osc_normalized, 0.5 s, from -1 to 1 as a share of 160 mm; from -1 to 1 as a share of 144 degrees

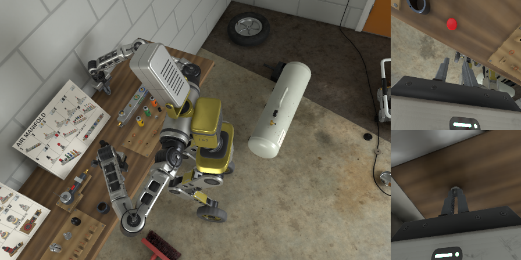R 589 -247 827, 0 0 -100, -33 -94 0, 9. L 271 279 957, 0 0 -100, 0 -100 0, 32. Base. Camera -302 704 2234, 20 -47 -86, -97 -20 -12

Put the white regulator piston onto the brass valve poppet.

[-0.331, 0.336, 0.311, 0.000, 0.000, 0.000, 0.99, 0.000, 0.000, 0.000, 0.000, 0.000, 0.000, 0.42, 0.000, 0.000, 0.000]
